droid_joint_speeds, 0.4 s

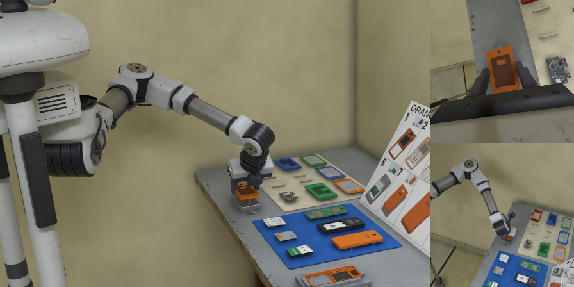R joints -46 102 109 113 111 96 -139, 729 76 52, 19 57 -80, 95 -31 0, 55. Torso joints 637. Base. Camera -154 -1206 703, 50 81 -32, 83 -55 -7

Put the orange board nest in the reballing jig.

[0.01, -0.04, 0.05, -0.01, 0.05, -0.02, -0.02, 0.59, 0.000, 0.000, 0.000, 0.000]
